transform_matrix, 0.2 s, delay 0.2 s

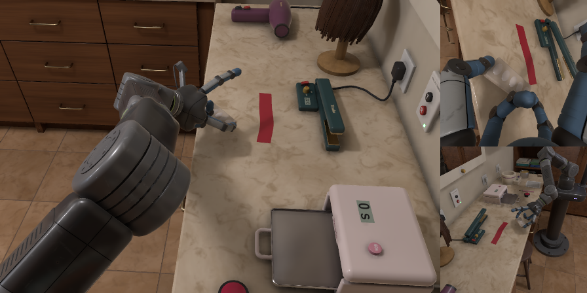R 682 -271 62, 54 -59 -60, -74 -67 0, 85, tips 0 -52 147, 113 0 129, 0 49 147, 21 0 94. Camera -76 -324 691, 72 4 -70, 6 -100 0
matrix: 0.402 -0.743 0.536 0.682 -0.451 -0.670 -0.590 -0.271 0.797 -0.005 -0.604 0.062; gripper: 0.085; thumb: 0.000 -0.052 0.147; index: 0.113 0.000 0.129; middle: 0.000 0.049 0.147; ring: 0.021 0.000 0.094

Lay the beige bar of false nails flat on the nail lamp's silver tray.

matrix: 0.310 -0.862 0.402 0.584 -0.519 -0.508 -0.688 -0.317 0.797 0.004 -0.605 0.069; gripper: 0.070; thumb: 0.000 -0.041 0.146; index: 0.115 0.000 0.127; middle: 0.000 0.035 0.145; ring: 0.020 0.000 0.094
